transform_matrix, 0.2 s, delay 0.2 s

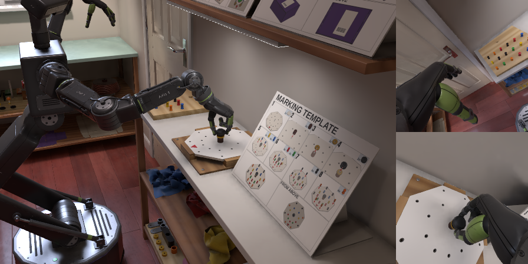R 554 -560 74, -1 0 -100, 95 -32 -1, 16, tips 12 25 125, 17 67 126, 6 45 70, -10 42 62, -22 41 56. L 288 174 343, 0 0 -100, -100 0 0, 96, tips 15 12 123, 21 -106 124, 4 -106 125, -13 -107 122, -28 -104 102. Base. Camera -25 -1737 685, 35 84 -42, 92 -38 0
right matrix: 0.323 0.946 -0.009 0.554 0.946 -0.323 -0.005 -0.560 -0.007 -0.007 -1.000 0.074; gripper: 0.016; thumb: 0.012 0.025 0.125; index: 0.017 0.067 0.126; middle: 0.006 0.045 0.070; ring: -0.010 0.042 0.062; little: -0.022 0.041 0.056
left matrix: 0.000 -1.000 -0.001 0.288 -1.000 0.000 0.002 0.174 -0.002 0.001 -1.000 0.343; gripper: 0.096; thumb: 0.015 0.012 0.123; index: 0.021 -0.106 0.124; middle: 0.004 -0.106 0.125; ring: -0.013 -0.107 0.122; little: -0.028 -0.104 0.102
base: 0.000 0.000 0.000

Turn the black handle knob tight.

right matrix: 0.324 0.946 -0.010 0.553 0.946 -0.324 -0.004 -0.559 -0.007 -0.008 -1.000 0.075; gripper: 0.023; thumb: 0.012 0.021 0.125; index: 0.017 0.073 0.126; little: -0.021 0.041 0.055
left matrix: 0.000 -1.000 -0.001 0.287 -1.000 0.000 -0.001 0.175 0.001 0.001 -1.000 0.343
